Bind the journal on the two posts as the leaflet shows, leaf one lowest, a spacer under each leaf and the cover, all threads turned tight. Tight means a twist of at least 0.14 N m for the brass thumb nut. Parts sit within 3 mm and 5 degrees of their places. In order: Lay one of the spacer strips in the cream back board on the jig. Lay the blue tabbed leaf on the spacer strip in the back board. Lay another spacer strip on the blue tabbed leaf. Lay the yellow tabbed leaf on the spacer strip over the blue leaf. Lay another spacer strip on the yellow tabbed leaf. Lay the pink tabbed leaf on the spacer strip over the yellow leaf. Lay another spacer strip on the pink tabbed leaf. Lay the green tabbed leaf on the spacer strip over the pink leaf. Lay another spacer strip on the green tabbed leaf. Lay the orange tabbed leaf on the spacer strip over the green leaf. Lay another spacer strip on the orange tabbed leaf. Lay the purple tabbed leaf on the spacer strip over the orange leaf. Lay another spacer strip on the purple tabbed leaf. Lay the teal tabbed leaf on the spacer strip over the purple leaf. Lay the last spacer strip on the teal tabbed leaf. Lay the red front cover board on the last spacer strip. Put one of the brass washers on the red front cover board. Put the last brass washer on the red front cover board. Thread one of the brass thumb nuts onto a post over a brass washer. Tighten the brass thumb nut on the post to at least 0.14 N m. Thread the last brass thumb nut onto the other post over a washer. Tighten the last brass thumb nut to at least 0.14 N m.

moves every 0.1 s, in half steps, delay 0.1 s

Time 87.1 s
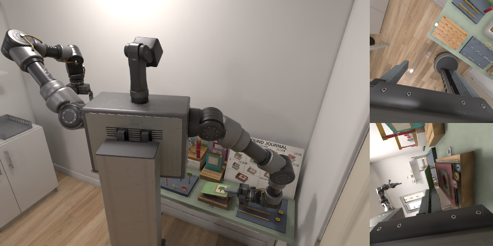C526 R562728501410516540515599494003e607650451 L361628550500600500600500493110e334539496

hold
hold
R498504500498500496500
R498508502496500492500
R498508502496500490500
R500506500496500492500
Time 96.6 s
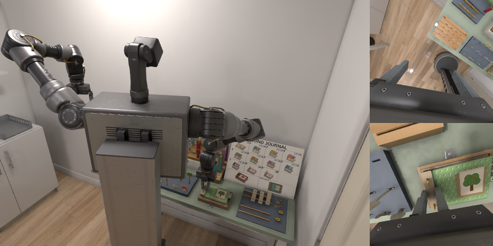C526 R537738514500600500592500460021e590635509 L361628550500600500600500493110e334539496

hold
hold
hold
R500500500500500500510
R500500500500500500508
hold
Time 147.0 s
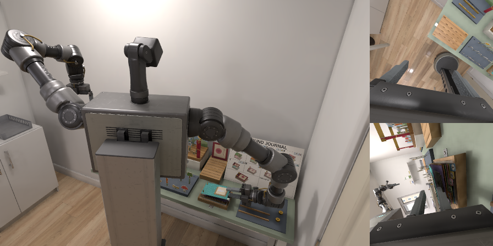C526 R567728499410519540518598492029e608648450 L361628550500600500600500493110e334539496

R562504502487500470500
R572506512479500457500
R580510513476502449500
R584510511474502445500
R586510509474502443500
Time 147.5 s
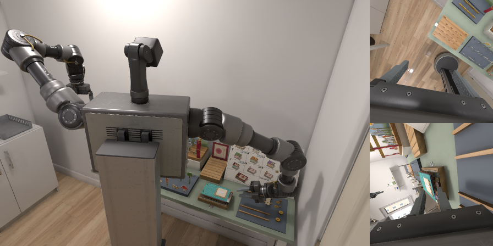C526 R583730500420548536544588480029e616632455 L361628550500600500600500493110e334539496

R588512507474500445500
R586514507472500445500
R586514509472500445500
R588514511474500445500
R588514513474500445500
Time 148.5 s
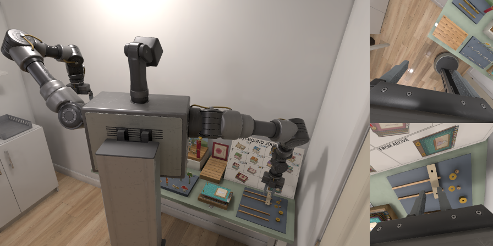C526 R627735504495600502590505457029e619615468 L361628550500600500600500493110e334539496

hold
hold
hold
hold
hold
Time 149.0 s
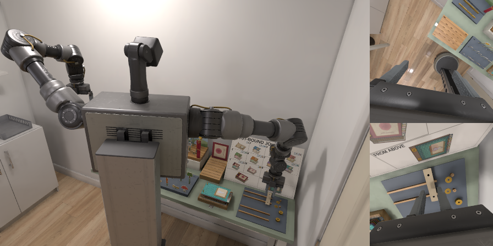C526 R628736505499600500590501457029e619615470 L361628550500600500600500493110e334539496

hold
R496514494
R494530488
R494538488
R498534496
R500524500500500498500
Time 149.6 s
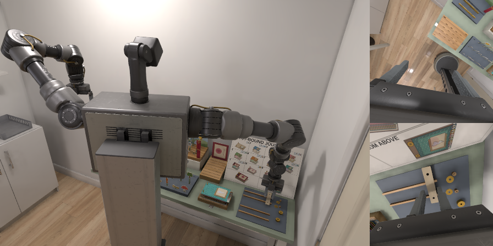C526 R627741503499600500590501457029e618618471 L361628550500600500600500493110e334539496

R500514500
hold
hold
hold
R500500500500500500487
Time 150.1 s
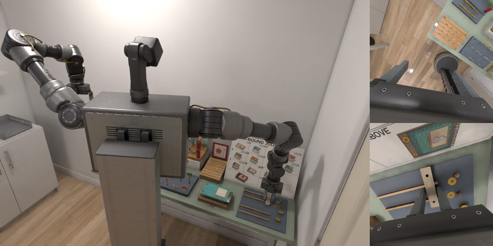C526 R627745503500600500590500457029e616621473 L361628550500600500600500493110e334539496

hold
hold
hold
R500498500
R500496500500500500493
R498482500500500500504
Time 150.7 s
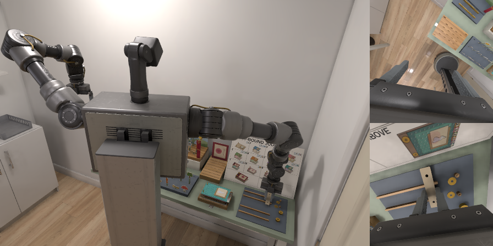C526 R627745503500600500590500457021e616621473 L361628550500600500600500493110e334539496

R496458500
R474438501
R436432504
R398448509
R374474512500498502500
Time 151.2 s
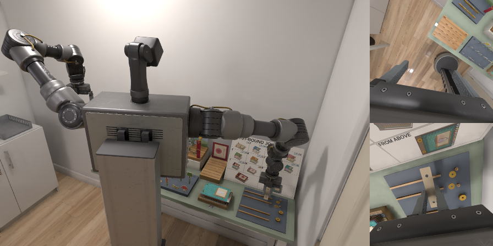C526 R621733503500600500590500456021e620613467 L361628550500600500600500493110e334539496

R361494514e491510536
R357502513e484516556
R359502514500498500500
R360502512
R358502511
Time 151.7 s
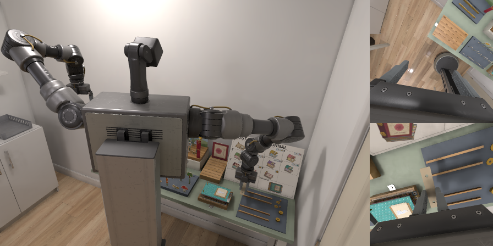C526 R587730507500600500591500458021e617615476 L361628550500600500600500493110e334539496

R360502512498498500500
R364502512e435546600
R370502512500498502500e425542598
R392502511500498502500e429534582
R426500506e446522556
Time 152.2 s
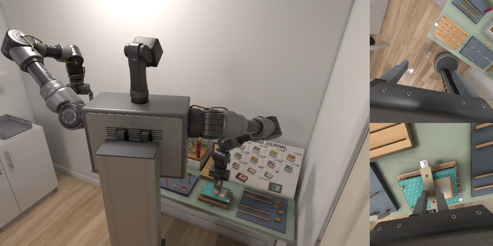C526 R551731509500600500591500459021e602627499 L361628550500600500600500493110e334539496

R458500503
R480500499
hold
R498500500
hold
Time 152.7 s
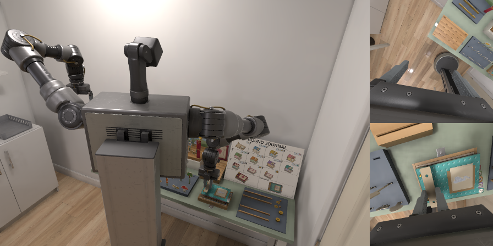C526 R540731510500600500591500459021e594630508 L361628550500600500600500493110e334539496

hold
hold
hold
hold
R494502504
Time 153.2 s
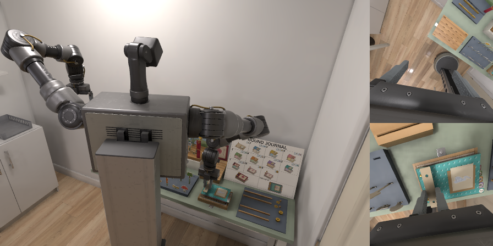C526 R540731510500600500591500459021e594630508 L361628550500600500600500493110e334539496

R486502506
R484502507
R484502507
R490502506500498500500
R496502502
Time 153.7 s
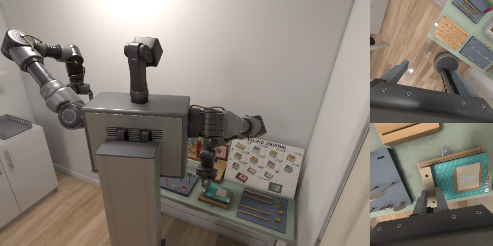C526 R536731512500600500591500460021e591631510 L361628550500600500600500493110e334539496

R498504500
R500506500
R500508500
R500508500
R500510500
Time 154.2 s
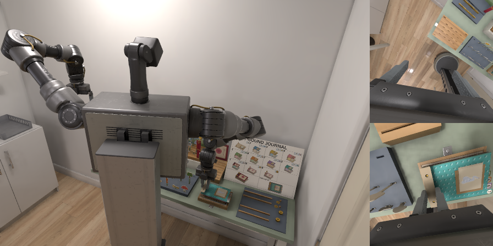C526 R536733512500600500592500460021e590632511 L361628550500600500600500493110e334539496

R500510500
R500508500
R500506500
hold
hold
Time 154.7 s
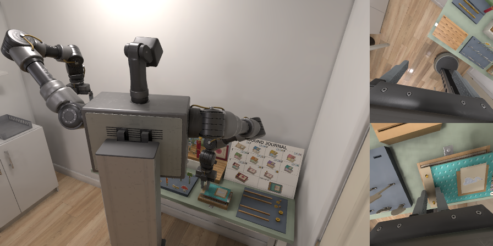C526 R536735512500600500592500460021e590634510 L361628550500600500600500493110e334539496

hold
R500500500500500500510
R500500500500500500508
hold
hold
R502488502500496500500
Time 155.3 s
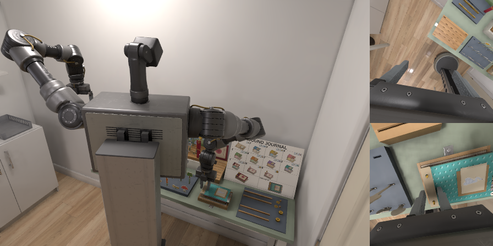C526 R536735512500600500592500460029e590634510 L361628550500600500600500493110e334539496

R504468508500488500500
R513450528500478500500
R524438559500468500500
R537436589500460500500
R547444608500458498500e511432516
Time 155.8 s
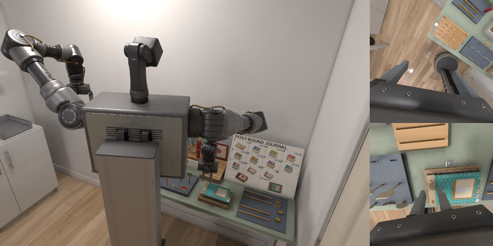C526 R540724521500600500597500478029e592626512 L361628549500600500600500493110e334539496

R552452618500458498500e501438520
R552456620500458500500e493446522
R550456620500458500500
R550454620500458500500
R550454618500458500500
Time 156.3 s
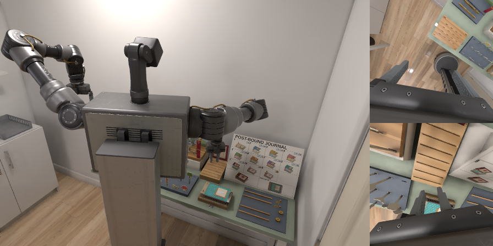C526 R552712551500600500599500516029e592611517 L361628550500600500600500493110e334539496

R552454620500458500500
R548460616502454500486
R545466607502450498500
R535476587502444498500
R524488565502442498500
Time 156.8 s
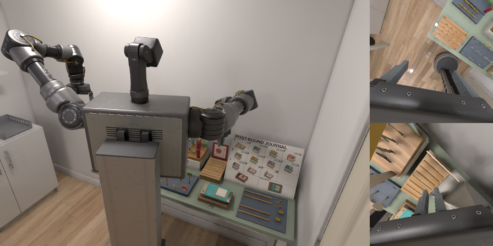C526 R565701581500600500584501554015e580603527 L361628550500600500600500493110e334539496

R516498549502440500500
R515502540500440500500
R511504532500446498500
R507504524502458498500e468522513
R504502514502476500500
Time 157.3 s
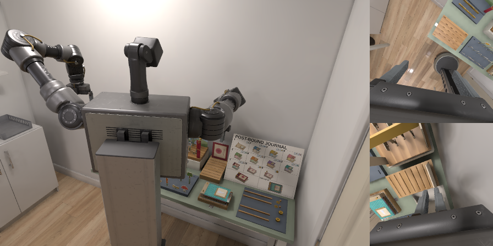C526 R568701592500600500547500588015e566604535 L361628550500600500600500493110e334539496

R504502504500490500500
hold
hold
hold
hold
R500514500
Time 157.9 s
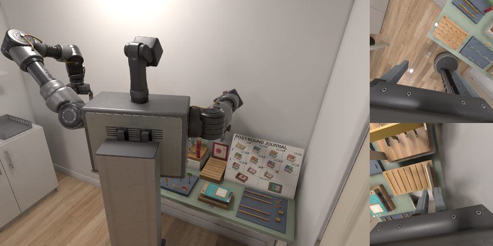C526 R569701593500600500540500592015e563607536 L361628550500600500600500493110e334539496

R500528500
R498542498
R498546500
R498544500
R498532502
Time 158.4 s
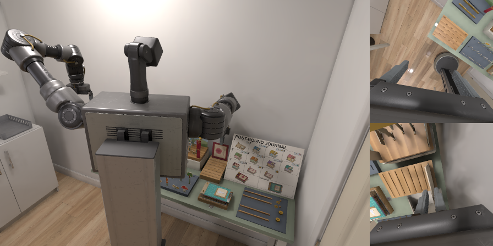C526 R569709593500600500540500592015e560613536 L361628550500600500600500493110e334539496

R500516500
hold
hold
hold
R500500500500500500485
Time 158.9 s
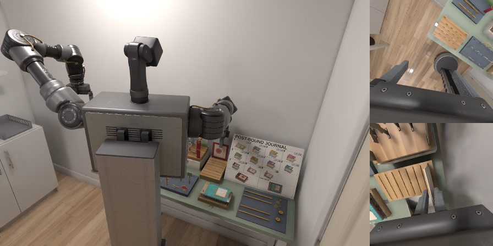C526 R568713593500600500540500592015e557617536 L361628550500600500600500493110e334539496

hold
hold
hold
R500488500
R500466500
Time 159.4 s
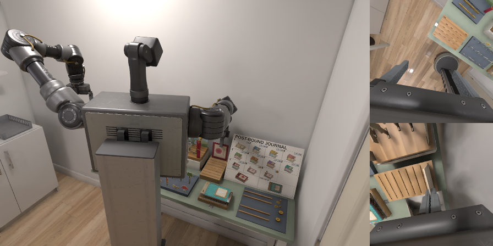C526 R568713593500600500540500592001e557617536 L361628550500600500600500493110e334539496

R500432500
R500398498
R500370498
R500360498
R498364492498504502500
